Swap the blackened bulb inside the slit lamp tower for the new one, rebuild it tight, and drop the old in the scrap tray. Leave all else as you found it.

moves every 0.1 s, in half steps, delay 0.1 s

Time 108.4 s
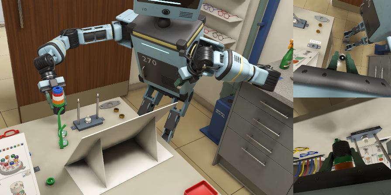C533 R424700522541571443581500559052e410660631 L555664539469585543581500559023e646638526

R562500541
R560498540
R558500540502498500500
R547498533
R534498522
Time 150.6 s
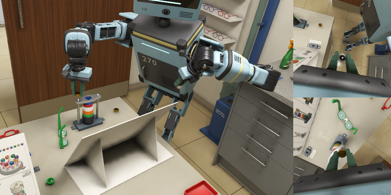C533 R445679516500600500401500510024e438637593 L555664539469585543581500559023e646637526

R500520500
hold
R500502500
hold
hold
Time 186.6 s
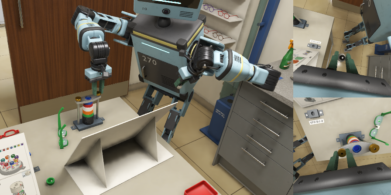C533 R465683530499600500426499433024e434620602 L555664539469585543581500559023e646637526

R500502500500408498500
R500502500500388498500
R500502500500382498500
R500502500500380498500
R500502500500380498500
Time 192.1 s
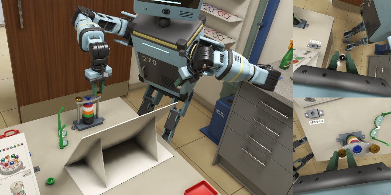C533 R465683530500600500426500433025e434621601 L555664539469585543581500559023e646637526

R500500500500382498500
R500502500500382498500
R500500500498382498500
R498500500498380498500e496512498
R500500500500380498500
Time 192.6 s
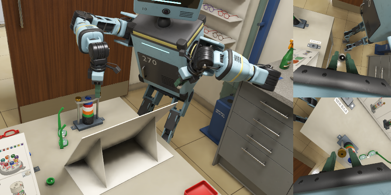C533 R465683530500600500520500402040e432626601 L555664539469585543581500559023e646637526

R500500500500382500500
R500500500498382500500
R500500500498380498500
R500502500500382498500e498506502
R500500500500382498500
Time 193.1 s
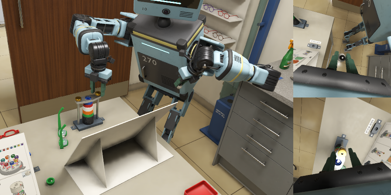C533 R465683530500600500597500476040e431630601 L555664539469585543581500559023e646637526

R500500500500382498500
R500502500498382498500
R500500500498380498500
R500500500500382500500
R500500500500386500500
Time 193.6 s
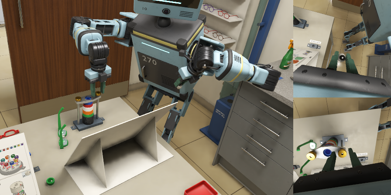C533 R465683530500600500563500577040e431633600 L555664539469585543581500559023e646637526

R500500500500386498500
R500500500500386498500e500500500
R500500500500388498500
R500500500498386498500
R500500500498386498500
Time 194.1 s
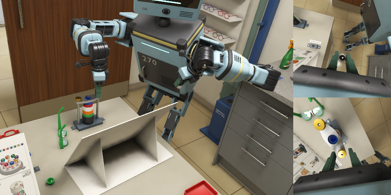C533 R465683530500600500462500593040e431634600 L555664539469585543581500559023e646637526

R500500500500388498500
R500500500500388500472
R500500500500448500500
R500500500500538500500
R498500500500596502500e502486500
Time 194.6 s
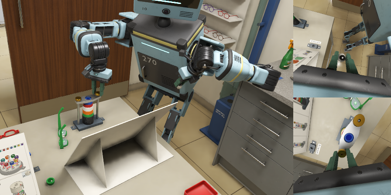C533 R465683530500600500406500533024e430637600 L555664539469585543581500559023e646637526

R498500500502612502500
R498500500502614502500
R498500500500614502500
R498500500500614502500
R498500500502612502500
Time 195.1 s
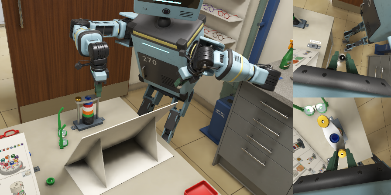C533 R465683530501600500471501596024e430635600 L555664539469585543581500559023e646637526

R498500500502614502500
R498500500502618502500
R498500500502618502500e504482500
R498500500502618502500
R498500500502618502500
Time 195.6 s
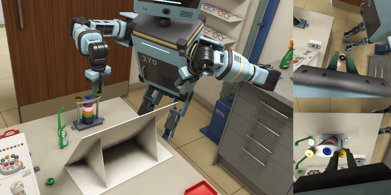C533 R465683530500600499571500570024e430632601 L555664539469585543581500559023e646637526

R498500500502618502500
R498500500502618502500
R498500500502618502500
R498500500502620502500
R498500500500620502500
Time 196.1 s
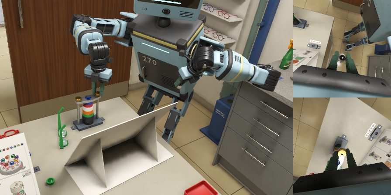C533 R465683530501600500594499467024e431629601 L555664539469585543581500559023e646637526

R498500500502618504500e504480500
R498500500502618504500
R498500500502620502500
R498500500502620502500
R498500500504620502500
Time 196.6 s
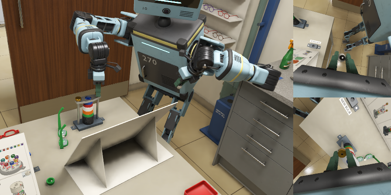C533 R465683530501600499511499401024e432626601 L555664539469585543581500559023e646637526

R500500500504618502500e512476499
R500500500502604502500
R500500500502560502500
hold
hold
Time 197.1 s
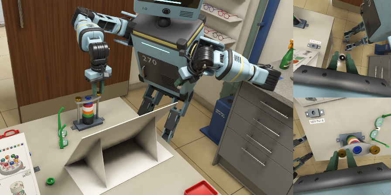C533 R465684530500600500427500432024e434621601 L555664539469585543581500559023e646637526

R500500500500450498516
R500500500500400498500
R498500500500384498500
R498500500500380500500
R500500500500382498500
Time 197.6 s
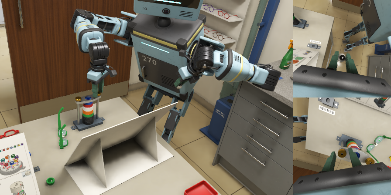C533 R465683530500600500476500403040e433624601 L555664539469585543581500559023e646637526

R500500500498382498500
R500500500498382498500e496508500
R500500500500380500500
R500500500500382500500
R502500500498380498500
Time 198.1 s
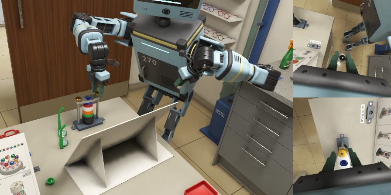C533 R465683530500600500577500436040e432628601 L555664539469585543581500559023e646637526

R500500500498382498500
R500500500500382498500
R500502500500382498500e500506498
R500500500500380498500
R500500500498382498500
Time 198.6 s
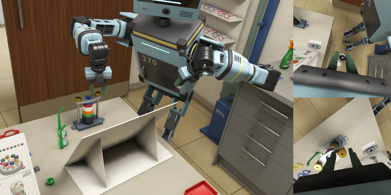C533 R465684530500600500591500542040e431631600 L555663539469585543581500559023e646637526

R500502500498384498500
R500500500500382498500
R500500500500386500500
R500500500498386500500
R500500500500386498500e500500500
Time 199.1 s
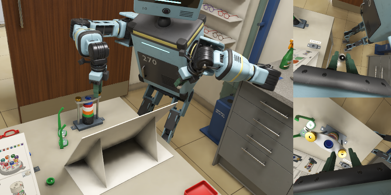C533 R465683530500600500493500600040e430635600 L555664539469585543581500559023e646637526

R498500500500388498500
R500498500500388498500
R500500500500388498500
R500500500500388500472
R500500500500446500500
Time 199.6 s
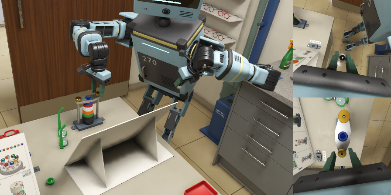C533 R465683530500600500414500552040e430636600 L555664539469585543581500559023e646637526

R502500500500536500500
R498500500500596502500
R498500500500612502500
R498500500500614502500e500486504
R498500500502614502500
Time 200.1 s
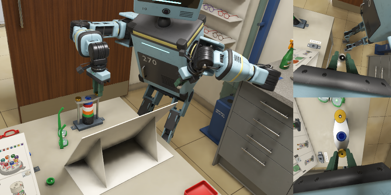C533 R465683530500600500434500575024e430636600 L555664539469585543581500559023e646637526

R498500500502614502500
R500500500502612502500
R500500500502614502500
R500500500502616502500
R498500500502618502500
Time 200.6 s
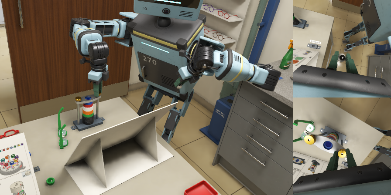C533 R465683530501600499534500594024e430634600 L555664539469585543581500559023e646637526

R498500500502618502500e504482500
R500500500502620502500
R500500500502618502500
R498500500502620502500
R498500500502618502500
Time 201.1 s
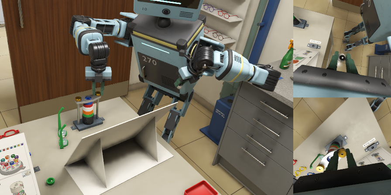C533 R465683530500600500599500510024e431630601 L555664539469585543581500559023e646637526

R498500500502620502500
R498500500502620502500
R498500500502618502500
R498500500502618504500e506482501
R498500500504618504500
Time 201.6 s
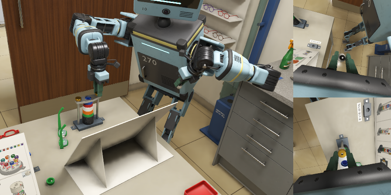C533 R465684530501600499552499415024e431628601 L555664539469585543581500559023e646637526

R498500500504618502500
R498500500502618502500e508480501
R498500500502620502500
R498500500504604502500
R498500500504560502500
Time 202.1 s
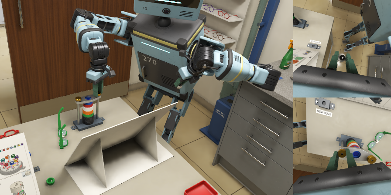C533 R465684530500600499438499421024e433622601 L555664539469585543581500559023e646637526

hold
R500500500500502500500
hold
hold
R498500500500450498516
R498500500500400498500
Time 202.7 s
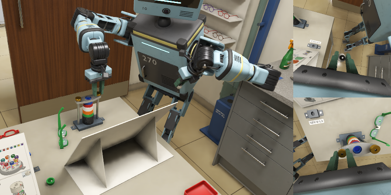C533 R465684530500600500426500433024e434622601 L555664539469585543581500559023e646637526

R498500500500382498500
R502502500498380498500
R500500500498380498500e496512500
R500500502500380498500
R500500500500380500500
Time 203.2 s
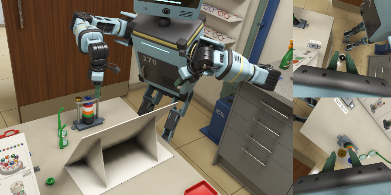C533 R465684530500600500520500402040e432626601 L555664539469585543581500559023e646637526

R500500500498382500500
R502500500498380498500
R500500500500382498500e498508500
R500500500500382498500
R500500500500384498500
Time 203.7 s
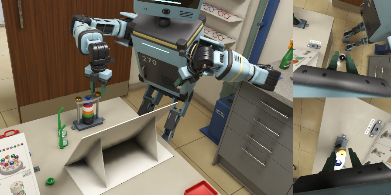C533 R465684530500600500597500477040e431630600 L555664539469585543581500559023e646637526

R500500500498382498500
R500502500498380498500
R500500500500382498500e500504500
R500500500500382498500
R500500500498384498500
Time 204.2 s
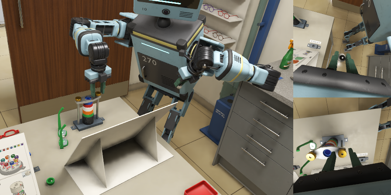C533 R465684530500600500564500577040e431633600 L555663539469585543581500559023e646637526

R500502500498386498500
R498498500500386500500
R500500500500386500500
R500502500500388498500e500502500
R500500500500386498500
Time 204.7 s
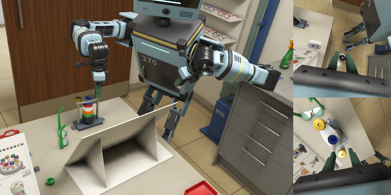C533 R465684530500600500462500593040e430636600 L555664539469585543581500559023e646637526

R500498500498388498500
R500500500500388498472
R498500500500446500500
R500500500500538502500
R498500500500596502500
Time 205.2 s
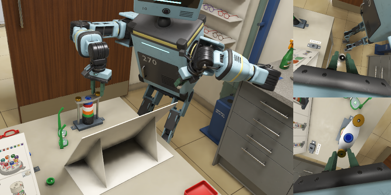C533 R465684530501600500404501528025e430637600 L555664539469585543581500559023e646637526

R498500500500612502500
R498500500502612502500e502490500
R498500500502614502500
R498500500502612502500
R498500500502614502500
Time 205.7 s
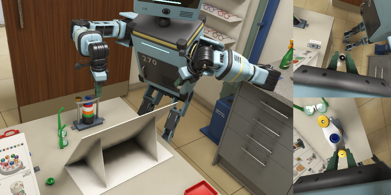C533 R465684530500600500471501596024e430635600 L555664539469585543581500559023e646637526

R500500500502614502500e504488498
R500500500502616502500
R500500500502616502500
R498500500502618502500
R498500500502618502500e504484500
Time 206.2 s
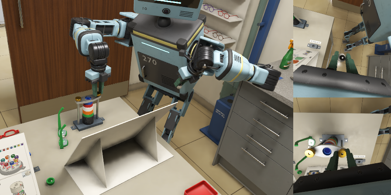C533 R465684530500600500571500570024e431633600 L555664539469585543581500559023e646637526

R498500500500618502500
R498500500500620502500
R498500500502620502500
R498500500502618502500
R498500500502618504500
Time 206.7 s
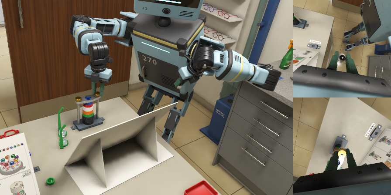C533 R465684530501600500594499466024e431630601 L555664539469585543581500559023e646637526

R498500500502620504500e506480499
R498500500502618502500
R498500500502620502500
R498500500504620502500
R498500500504618502500
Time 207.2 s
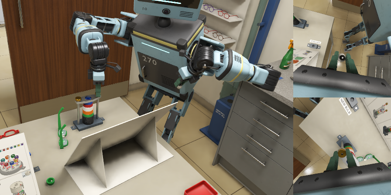C533 R465684530501600499499499400024e432625601 L555664539469585543581500559023e646637526

R498500500504618502500
R498500500504604502500e510482499
R500500500500494500500
hold
hold
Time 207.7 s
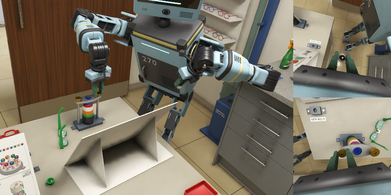C533 R465684530500600499447500415024e433624601 L555664539469585543581500559023e646638526

hold
hold
R500500500500528500500
R500500500500554500500
R500500500500542500500
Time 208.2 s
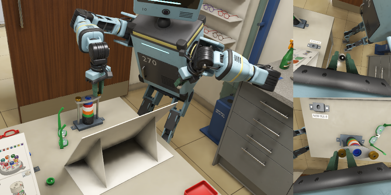C533 R465684530500600499437500422024e433623601 L555664539469585543581500559023e646638526

hold
hold
R500500500500504500516
hold
hold
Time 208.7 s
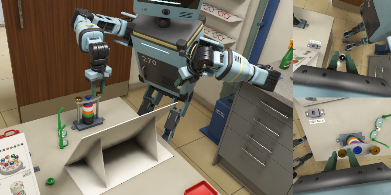C533 R465684530500600499428499431039e433623602 L555664539469585543581500559023e646638526

hold
R500496500500492500500 L500500496500498500500
R500474500500456500500 L506500477500492500500
R500450504500420500520 L515500451500482500500
R496432520500404498500 L524500424500472500500
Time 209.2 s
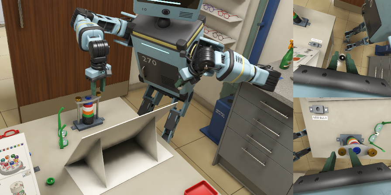C533 R465678530500600499453499412043e433622602 L557664534466585541577500564023e647639527

R490426543500400498500 L528500402500464500500
R482450579500400500500 L531500391498458500500
R477480610500400500500 L534500385498456500500
R473496622500400498500 L534500385498456500500e509502509
R473496624500400498500 L534500381498456498500e502496502
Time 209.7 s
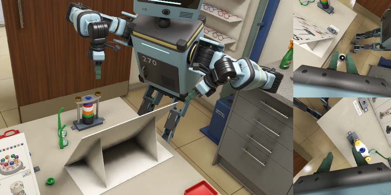C533 R461667550500600499535499406060e423620615 L565664508454584527551500586023e652642530

R473498622500400500500 L536500379498456498500e494494497
R474500620502400500500 L536502381498456500500
R476498614502400498500 L536498379498454500500
R479496602502404498500e475522590 L536498379498454500500
R484498581502418500500e485516571 L536500379498454500500
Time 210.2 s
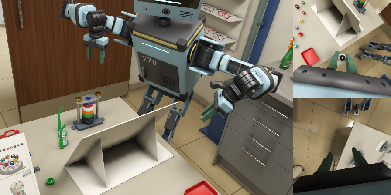C533 R454666582500600499597499474060e410626642 L575663475447585506511499599023e650641529

R490498555502440500500e491512549 L536504379498456500500
R495500528502468498500 L528518380498460500500
L518540385498464498500
R500502498502498500500 L500564405498476498500
L484586424498486500500e449512467
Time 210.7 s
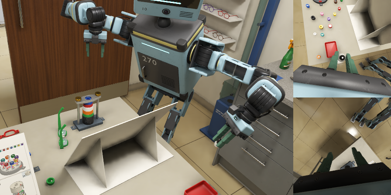C533 R452666592500600500599500512060e407629654 L583669444449585487475499597023e641639522

R500500500 L472600439e445520466
L469602451
L474598463
L481582474
L487566487
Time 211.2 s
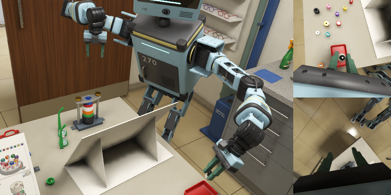C533 R451666592500600500599500512060e407629653 L577697430450585485471500596023e624648512

L494548495
L498526500
L498510502
hold
hold
